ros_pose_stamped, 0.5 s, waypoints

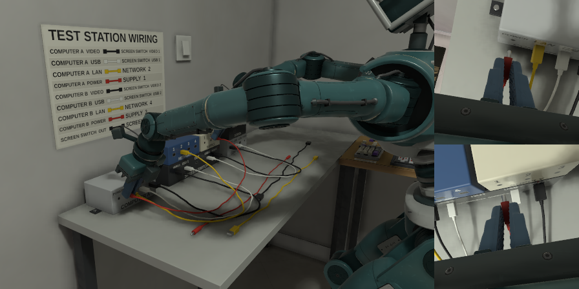R 584 55 131, 50 1 -87, 2 -100 0, 9. L 582 461 72, 50 1 -87, 0 -100 -1, 9. Base. Camera -21 1003 420, 52 -81 -27, -84 -54 1
right_pose: {position: {x: 0.5844, y: 0.0549, z: 0.1314}, orientation: {x: -0.966, y: -0.007, z: -0.259, w: 0.003}}
right_gripper: {position: 0.0091}
left_pose: {position: {x: 0.5823, y: 0.4611, z: 0.0723}, orientation: {x: -0.966, y: -0.001, z: -0.259, w: 0.004}}
left_gripper: {position: 0.0091}
base: {forward: 0.0000, left: 0.0000, turn_left: 0.000}

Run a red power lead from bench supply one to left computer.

right_pose: {position: {x: 0.5989, y: 0.0602, z: 0.1103}, orientation: {x: -0.967, y: -0.004, z: -0.256, w: 0.000}}
right_gripper: {position: 0.0000}
left_pose: {position: {x: 0.5975, y: 0.4569, z: 0.0505}, orientation: {x: -0.965, y: -0.001, z: -0.261, w: 0.003}}
left_gripper: {position: 0.0000}
base: {forward: 0.0000, left: -0.0002, turn_left: 0.000}
